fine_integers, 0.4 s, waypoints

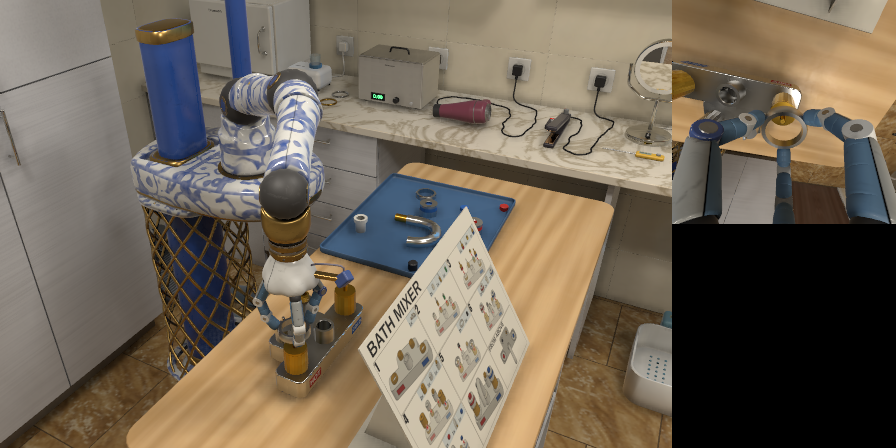R 492 -453 136, 0 1 -100, -29 -96 -1, 50, tips 0 -33 146, 29 16 146, -29 16 146. Base. Camera 959 -1096 810, -44 74 -52, 86 50 -2
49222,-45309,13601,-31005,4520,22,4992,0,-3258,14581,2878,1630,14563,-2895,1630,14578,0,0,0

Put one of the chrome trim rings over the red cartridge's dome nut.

49096,-45029,13005,-31006,4517,25,3510,0,-2158,14238,1338,803,14011,-1339,800,14026,6,11,0
